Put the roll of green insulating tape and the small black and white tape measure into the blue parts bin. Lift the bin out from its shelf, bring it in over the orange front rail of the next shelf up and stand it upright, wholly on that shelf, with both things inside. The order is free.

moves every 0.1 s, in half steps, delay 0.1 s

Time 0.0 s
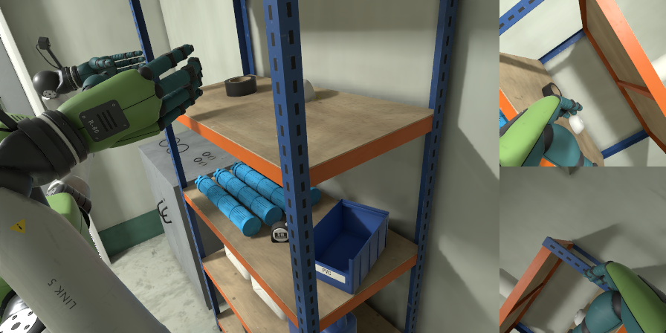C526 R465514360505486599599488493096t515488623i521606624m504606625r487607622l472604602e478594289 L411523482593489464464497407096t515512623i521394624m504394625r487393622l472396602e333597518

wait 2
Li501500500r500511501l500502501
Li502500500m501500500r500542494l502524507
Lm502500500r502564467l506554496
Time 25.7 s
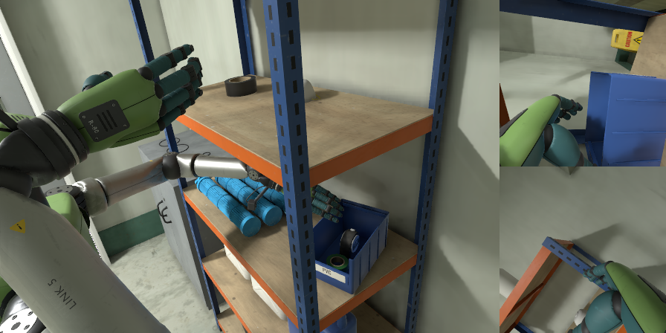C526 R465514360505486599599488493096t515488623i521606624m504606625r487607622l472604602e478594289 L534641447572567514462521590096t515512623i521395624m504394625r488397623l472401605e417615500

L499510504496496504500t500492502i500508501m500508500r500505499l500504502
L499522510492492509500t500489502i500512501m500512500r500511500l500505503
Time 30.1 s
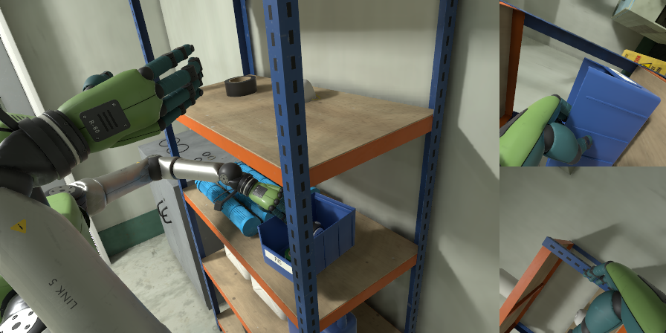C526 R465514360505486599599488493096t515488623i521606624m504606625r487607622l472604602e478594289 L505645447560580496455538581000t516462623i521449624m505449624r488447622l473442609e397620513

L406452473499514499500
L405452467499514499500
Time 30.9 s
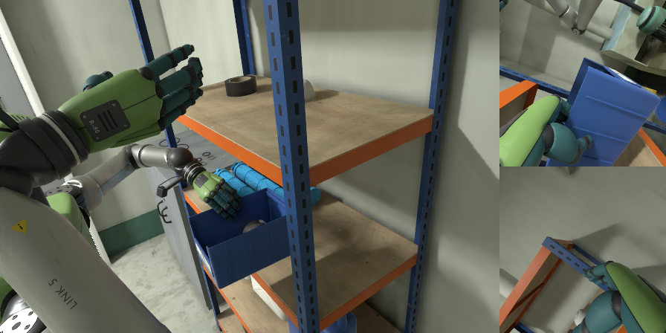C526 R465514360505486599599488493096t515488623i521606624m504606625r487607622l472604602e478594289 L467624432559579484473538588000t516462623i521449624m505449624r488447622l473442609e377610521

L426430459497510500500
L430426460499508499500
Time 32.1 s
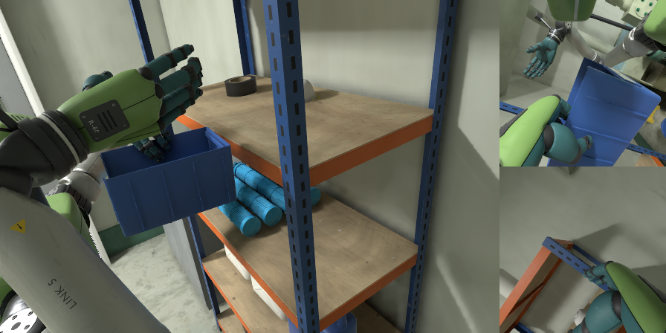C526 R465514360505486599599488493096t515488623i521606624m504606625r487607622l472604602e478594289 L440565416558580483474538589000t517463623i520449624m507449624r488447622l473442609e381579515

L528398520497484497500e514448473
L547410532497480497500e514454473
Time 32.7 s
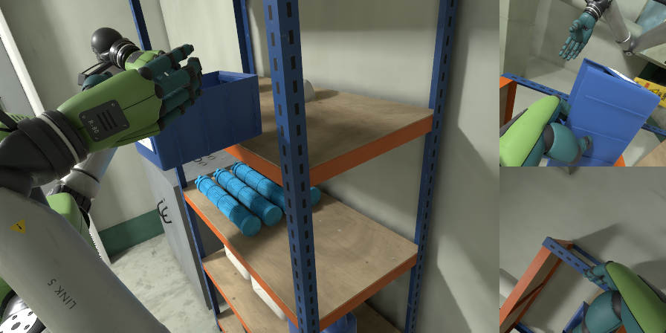C526 R465514360505486599599488493096t515488623i521606624m504606625r487607622l472604602e478594289 L456541427560580495455538581000t517462623i520449623m506449624r487448622l473442609e386564507

L590488556498476496500e518496489
L588494555498478496500e521498489
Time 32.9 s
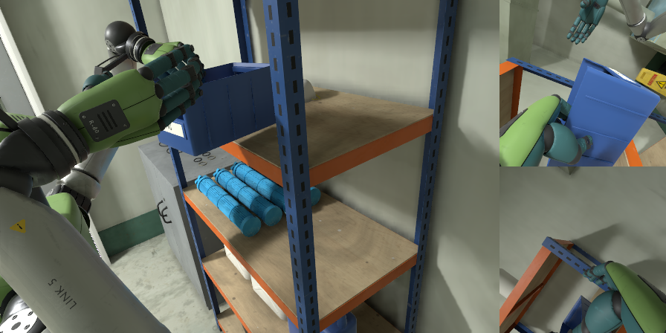C526 R465514360505486599599488493096t515488623i521606624m504606625r487607622l472604602e478594289 L466539434560580501448538577000t516462623i520449623m506449624r487448622l473442609e389563505

L590502556498478496500e524502489
L588510555498478496500e525504491
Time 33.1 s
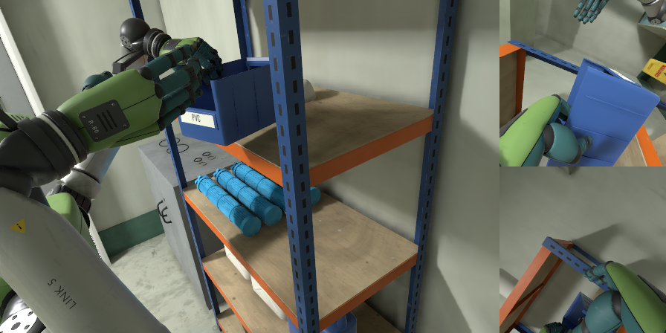C526 R465514360505486599599488493096t515488623i521606624m504606625r487607622l472604602e478594289 L476539440560580505442538572000t516462623i520449623m506449624r487448622l473442609e391563504

L590518556498480496500e527508492
L586524552498482496500e525510493
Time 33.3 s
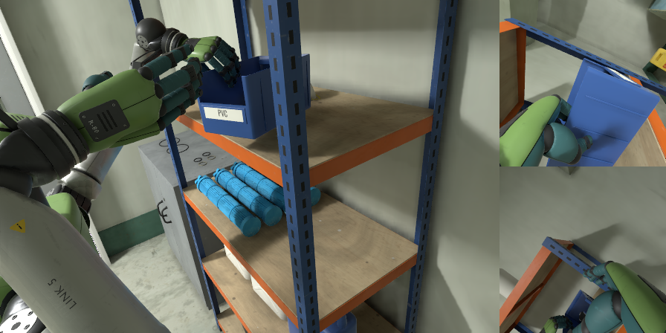C526 R465514360505486599599488493096t515488623i521606624m504606625r487607622l472604602e478594289 L485541446559580510437538567000t516462623i520449623m506449624r487448622l473442609e394563503

L571526544498484496500i500506498m500514490l499502500
L552522532498488496500
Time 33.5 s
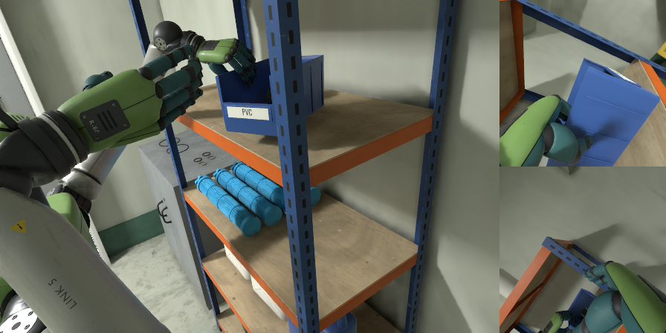C526 R465514360505486599599488493096t515488623i521606624m504606625r487607622l472604602e478594289 L495544452558580514432538563000t516462623i520449623m506449624r487448622l473443609e397564502

L536518523500490494500
L525514515501494496500m502512492l501503499
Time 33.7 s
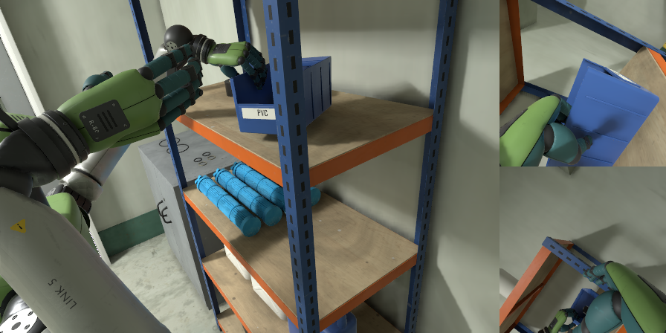C526 R465514360505486599599488493096t515488623i521606624m504606625r487607622l472604602e478594289 L500547455558580516430538560000t516462623i521449624m503450623r487448622l472443610e399566502

L512506505
L503498500
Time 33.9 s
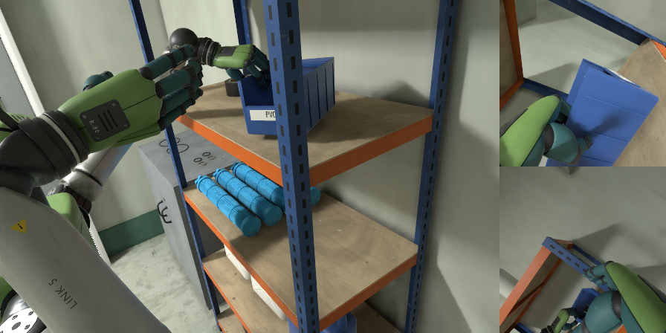C526 R465514360505486599599488493096t515488623i521606624m504606625r487607622l472604602e478594289 L502549457557580518429538559000t516462623i521449624m502450623r487448622l472444609e400567501

hold
Lr501503499l500501500
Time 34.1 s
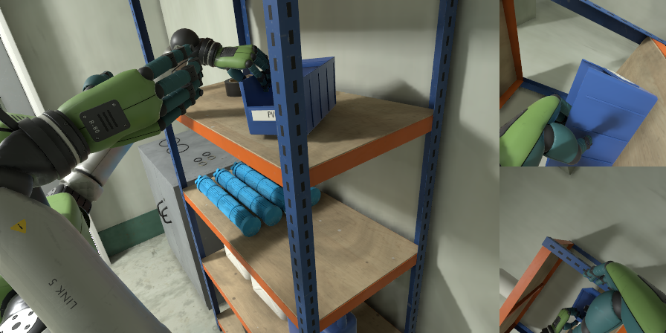C526 R465514360505486599599488493096t515488623i521606624m504606625r487607622l472604602e478594289 L502549457558580518429538559000t516462623i521449624m502450623r487448622l472444609e400567501

hold
hold
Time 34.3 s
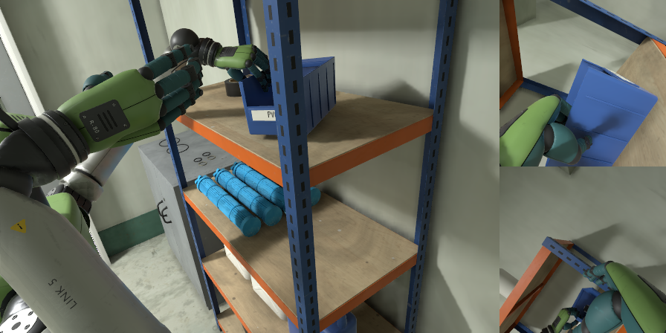C526 R465514360505486599599488493096t515488623i521606624m504606625r487607622l472604602e478594289 L502549457558580518429538559000t516462623i521449624m502450623r487448622l472444609e400567501

hold
L497494500
hold
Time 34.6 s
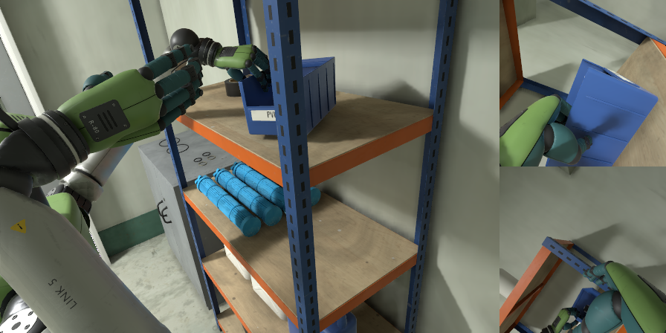C526 R465514360505486599599488493096t515488623i521606624m504606625r487607622l472604602e478594289 L502549457558580518429538559000t516462623i521449624m502450623r487448622l472444609e400567501

hold
hold
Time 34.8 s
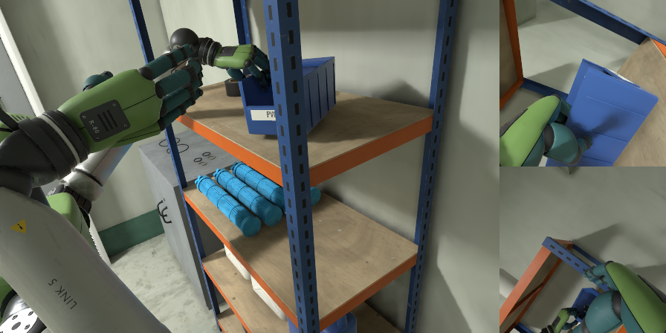C526 R465514360505486599599488493096t515488623i521606624m504606625r487607622l472604602e478594289 L502549457558580518429538559000t516462623i521449624m502450623r487448622l472444610e400567501

L499498499
L499504499
L499508499t500472486i500505498m503513491l500502499
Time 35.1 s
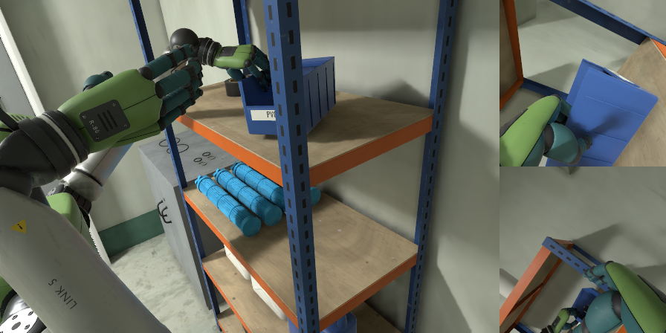C526 R465514360505486599599488493096t515488623i521606624m504606625r487607622l472604602e478594289 L502549457558580518429538559000t516462623i521449624m502450623r487448622l472444610e400567501

L500508500
L499508501
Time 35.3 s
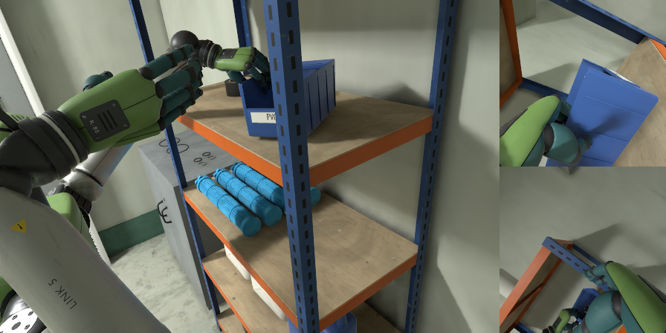C526 R465514360505486599599488493096t515488623i521606624m504606625r487607622l472604602e478594289 L502550457558580518429538559000t516462623i521449624m504450623r487448622l472444609e400567502

L497508500m500514490
L499508499
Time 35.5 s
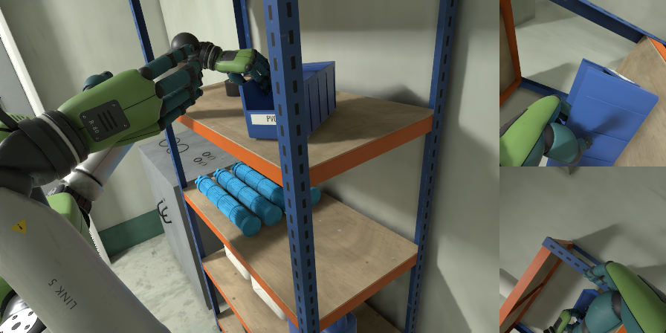C526 R465514360505486599599488493096t515488623i521606624m504606625r487607622l472604602e478594289 L502552457558580518429538559000t516462623i521449624m506450623r487448622l472444609e400568502

L500508500
L500510500
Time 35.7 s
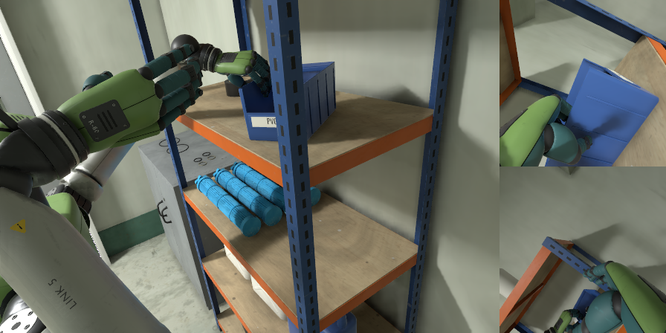C526 R465514360505486599599488493096t515488623i521606624m504606625r487607622l472604602e478594289 L502552457558579518429538559000t516462623i521449624m505450623r487448622l472444609e400569503

L500496500
hold
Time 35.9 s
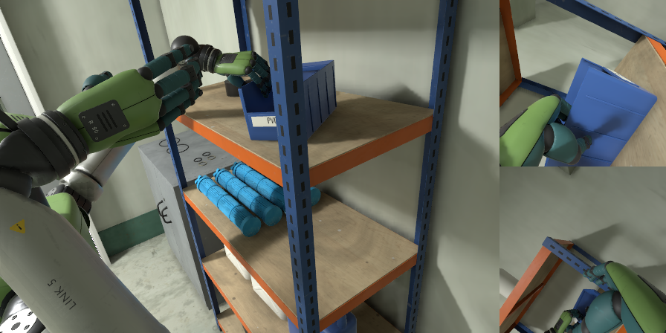C526 R465514360505486599599488493096t515488623i521606624m504606625r487607622l472604602e478594289 L502552457559579518429539559000t515462622i521448624m505449623r487448622l472444609e400569503

hold
hold
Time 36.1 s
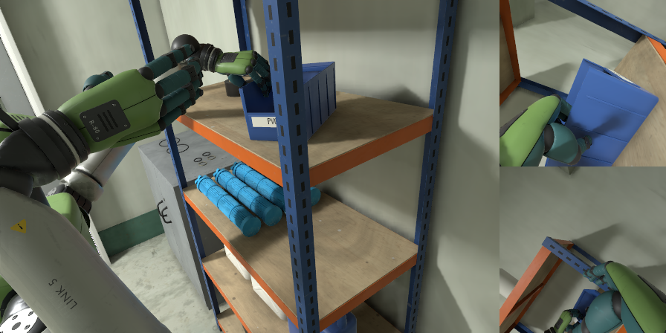C526 R465514360505486599599488493096t515488623i521606624m504606625r487607622l472604602e478594289 L502552457558580518429538559000t515462623i521448624m505449623r487448622l472444609e400569503

hold
hold
L499498501500498500500t500485494i500503499m500508495r500501500l501501500
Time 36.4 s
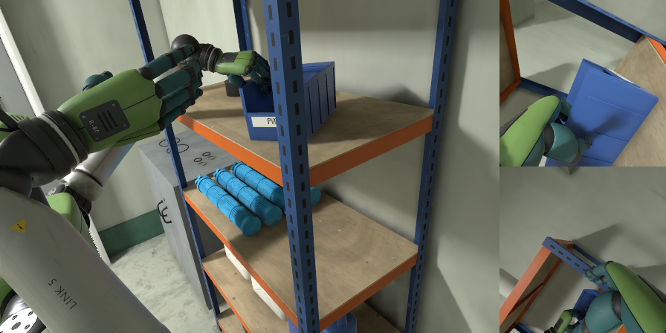C526 R465514360505486599599488493096t515488623i521606624m504606625r487607622l472604602e478594289 L502552457558580518429538559000t515462623i521448624m505449623r487448622l472444609e400569503

L499496501t500501500i500501500m500501500r500501500l500499500
L500496500499500499500i500499500m500499500r500499500
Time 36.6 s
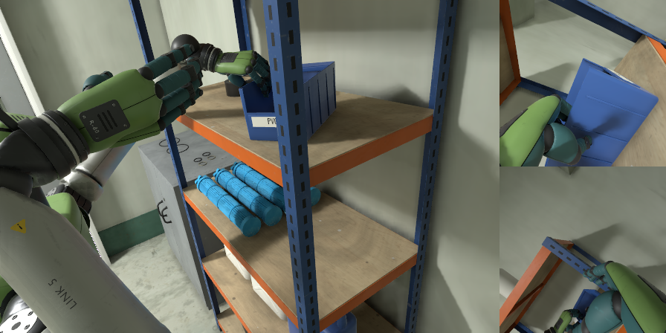C526 R465514360505486599599488493096t515488623i521606624m504606625r487607622l472604602e478594289 L502552457557580518429538559000t516462623i521448624m505449623r487448622l472444609e400568503

L500494500t500501500i500498500m500498500r500498499l499499500
L499486499i500497500m500497499r500497500l500498500
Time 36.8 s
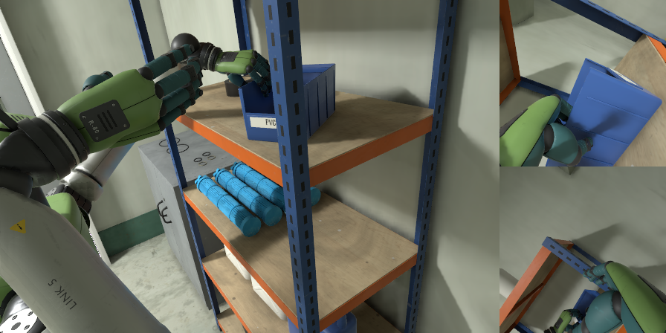C526 R465514360505486599599488493096t515488623i521606624m504606625r487607622l472604602e478594289 L502552457557580518429538559002t516466623i521448624m505449624r487448622l472442609e400568502

L498472496500498497500t500501499i500496500m500497500r500497500l500498500
L495452493501494496500t499508500i500490501m500489501r501492499l500489500
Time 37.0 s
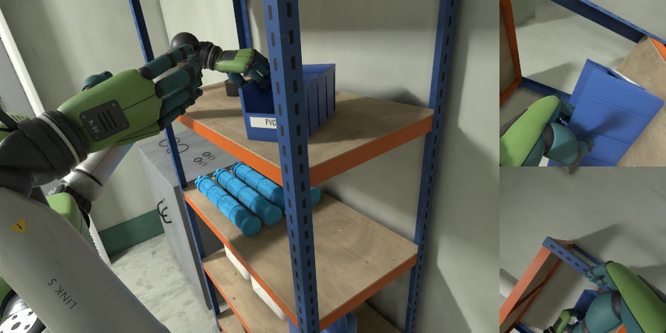C526 R465514360505486599599488493096t515488623i521606624m504606625r487607622l472604602e478594289 L502550457558580518429538559004t516466623i521447624m505447623r487446622l472441609e400568502

L490434493503492494500t499516501i500484502m499483502r500481500l500485500
L481420494503492494500t499518501i500480501m499479501r500478500l498483500
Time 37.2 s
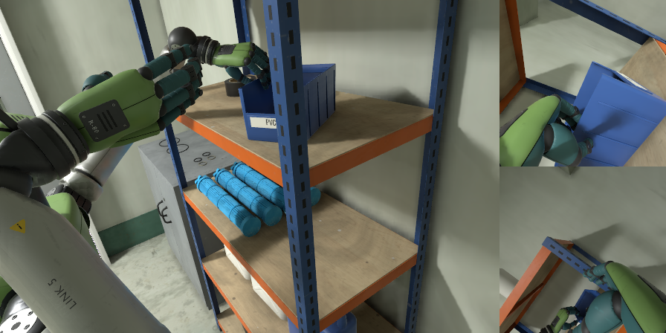C526 R465514360505486599599488493096t515488623i521606624m504606625r487607622l472604602e478594289 L502546456559579519428539558009t516468623i521443624m505444624r487443622l472438610e401565500

L473416497504492493500t500512501i500485501m499485501l500488500e486454474
L458424505504490490500i500491500l501492500e471458487
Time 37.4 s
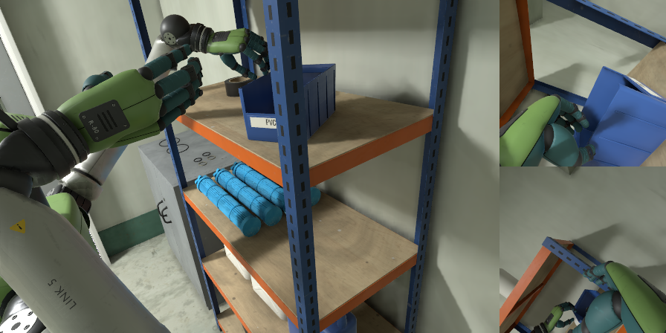C526 R465514360505486599599488493096t515488623i521606624m504606625r487607622l472604602e478594289 L500537456560577522427540556034t515479624i521431626m505430625r487429622l472427610e401561497

L441436511502486489500m500497500
L427472520498486496500
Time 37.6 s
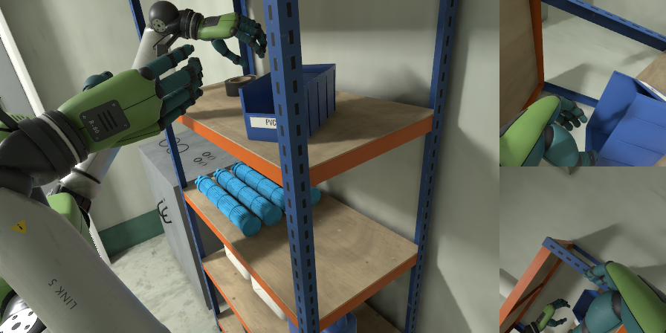C526 R465514360505486599599488493096t515488623i521606624m504606625r487607622l472604602e478594289 L496528456562575525427542554046t515484624i521423626m504423625r487422622l472420610e398556496

L420502527496490504500m500499500
L435516529495496509500
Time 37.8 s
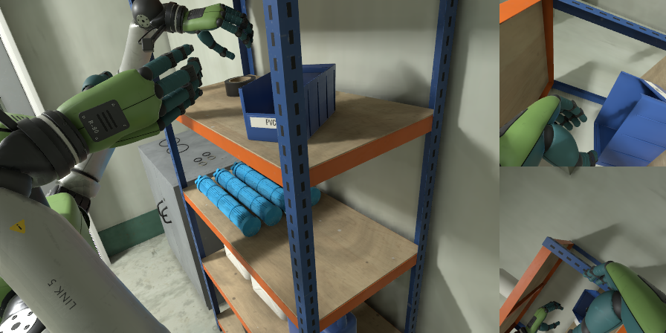C526 R465514360505486599599488493096t515488623i521606624m504606625r487607622l472604602e478594289 L488524458562573528425544550048t515485624i521422626m504422625r487421622l473419610e393555497

L456514524493500510500
L479510514495502509500
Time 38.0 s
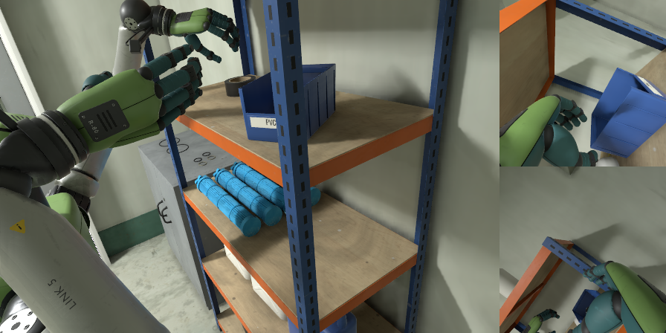C526 R465514360505486599599488493096t515488623i521606624m504606625r487607622l472604602e478594289 L480526461559576528423543547048t515485624i521422626m504422625r487421622l473419610e388556501

hold
hold
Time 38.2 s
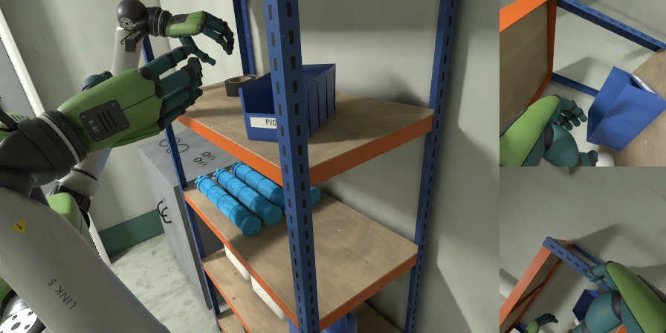C526 R465514360505486599599488493096t515488623i521606624m504606625r487607622l472604602e478594289 L477527463557578526422541547048t515485624i521422626m504422625r487421622l473419610e387557502

hold
hold
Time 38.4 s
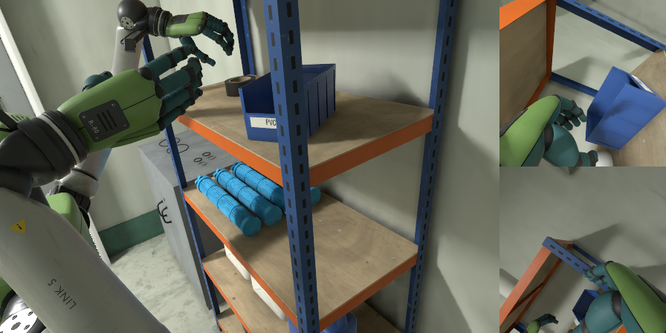C526 R465514360505486599599488493096t515488623i521606624m504606625r487607622l472604602e478594289 L477527463557578526422541547048t515485624i521422626m504422625r487421622l473419610e387557502

hold
hold
L501500501
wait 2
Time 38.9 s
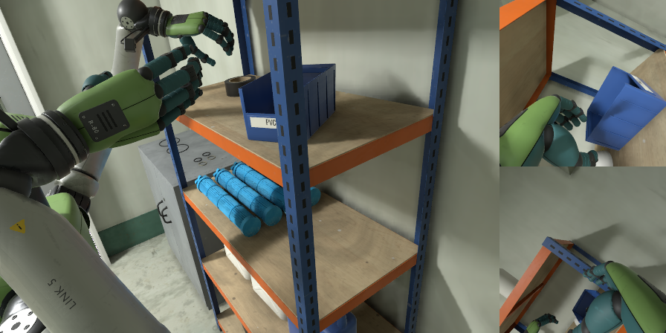C526 R465514360505486599599488493096t515488623i521606624m504606625r487607622l472604602e478594289 L478527463557578526422541547048t515485624i521422626m504422625r487421622l473419610e387557502

hold
hold
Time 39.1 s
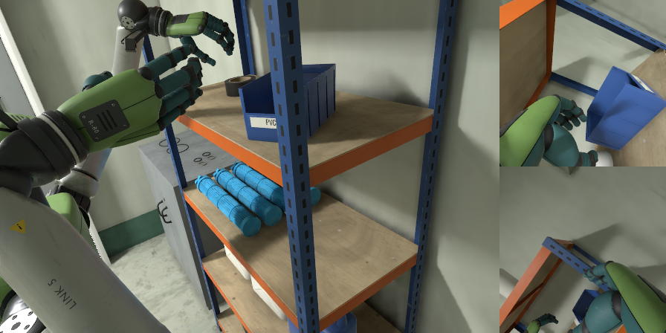C526 R465514360505486599599488493096t515488623i521606624m504606625r487607622l472604602e478594289 L478527463557578526422541547048t515485624i521422626m504422625r487421622l473419610e387557502

hold
hold
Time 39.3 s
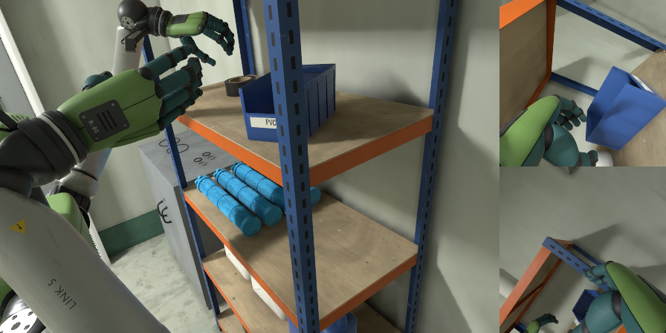C526 R465514360505486599599488493096t515488623i521606624m504606625r487607622l472604602e478594289 L478527463557578526422541547048t515485624i521422626m504422625r487421622l473419610e387557502

hold
hold
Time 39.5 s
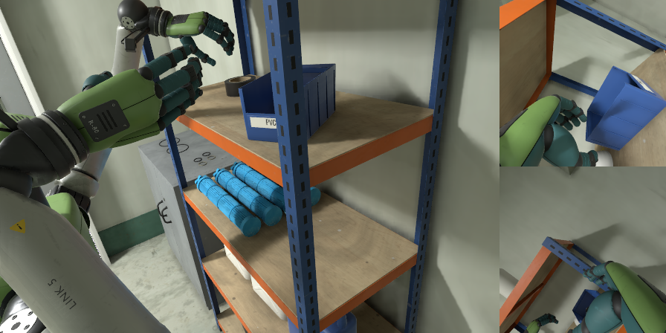C526 R465514360505486599599488493096t515488623i521606624m504606625r487607622l472604602e478594289 L478527463557578526422541547048t515485624i521422626m504422625r487421622l473419610e387557502

hold
hold
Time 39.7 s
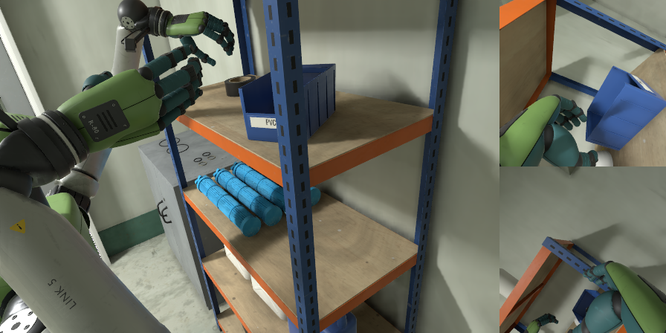C526 R465514360505486599599488493096t515488623i521606624m504606625r487607622l472604602e478594289 L478527463557578526422541547048t515485624i521422626m504422625r487421622l473419610e387557502

done
